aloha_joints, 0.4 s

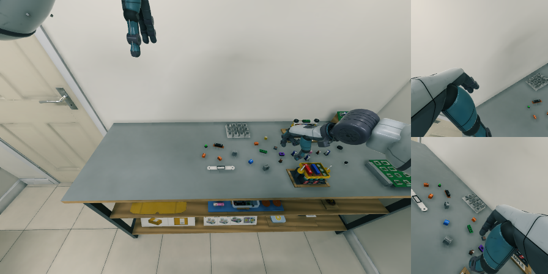R joints 72 82 -64 119 66 -47 23, 615 -393 142, 0 0 -100, 94 34 0, 38, tips 21 18 153, 21 98 154, 8 54 92. L joints 111 42 -50 113 69 -111 57, 655 159 553, 0 1 -100, -100 0 0, 119, tips 21 14 152, 30 -130 154, 6 -130 154. Torso joints 496. Base. Camera 187 -2 647, 72 -1 -70, -2 -100 0
[1.931, 0.736, -0.874, 1.974, 1.204, -1.943, 0.999, 1.00, 0.021, 0.014, 0.152, 0.030, -0.130, 0.154, 0.006, -0.130, 0.154, 1.260, 1.430, -1.115, 2.073, 1.147, -0.818, 0.402, 0.32, 0.021, 0.018, 0.153, 0.021, 0.098, 0.154, 0.008, 0.054, 0.092, 0.496, 0.000, 0.000, 0.000]

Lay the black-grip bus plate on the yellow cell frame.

[1.933, 0.736, -0.872, 1.974, 1.205, -1.943, 1.000, 1.00, 0.021, 0.014, 0.152, 0.030, -0.130, 0.154, 0.006, -0.130, 0.154, 1.324, 1.216, -1.149, 1.969, 1.237, -0.861, 0.128, 0.32, 0.021, 0.018, 0.153, 0.021, 0.098, 0.154, 0.008, 0.055, 0.092, 0.496, 0.000, 0.000, 0.000]
